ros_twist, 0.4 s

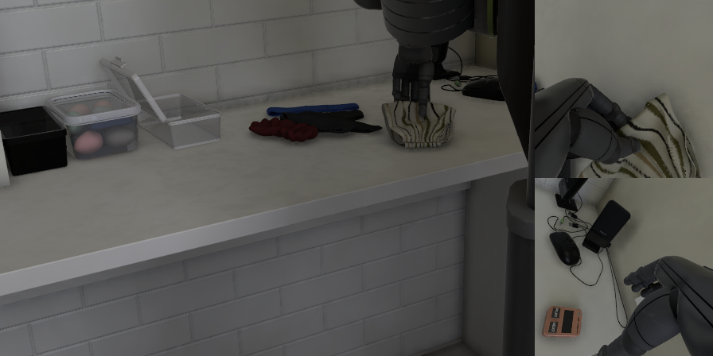R 570 51 250, 0 0 -100, 100 0 0, 81, tips 13 -10 103, 18 89 104, 3 90 105, -11 90 102, -24 88 86. L 501 281 42, -47 -9 -88, -86 -20 48, 0, tips 13 -30 105, 19 -42 105, 3 -41 105, -10 -38 103, -24 -40 92. Camera -746 91 374, 88 34 -33, 33 -94 -6

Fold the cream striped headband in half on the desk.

right_twist: {linear: {x: 0.000, y: 0.000, z: 0.000}, angular: {x: 0.00, y: 0.00, z: 0.00}}
right_gripper: {position: 0.081}
right_thumb: {thumb_x: 0.000, thumb_y: 0.000, thumb_z: 0.000}
right_index: {index_x: 0.000, index_y: 0.000, index_z: 0.000}
right_middle: {middle_x: 0.000, middle_y: 0.000, middle_z: 0.000}
right_ring: {ring_x: 0.000, ring_y: 0.000, ring_z: 0.000}
right_little: {little_x: 0.000, little_y: 0.000, little_z: 0.000}
left_twist: {linear: {x: 0.043, y: 0.007, z: -0.020}, angular: {x: -0.05, y: 0.21, z: 0.01}}
left_gripper: {position: 0.000}
left_thumb: {thumb_x: 0.000, thumb_y: 0.000, thumb_z: 0.000}
left_index: {index_x: 0.000, index_y: 0.000, index_z: 0.000}
left_middle: {middle_x: 0.000, middle_y: 0.000, middle_z: 0.000}
left_ring: {ring_x: 0.000, ring_y: 0.000, ring_z: 0.000}
left_little: {little_x: 0.000, little_y: 0.000, little_z: 0.000}
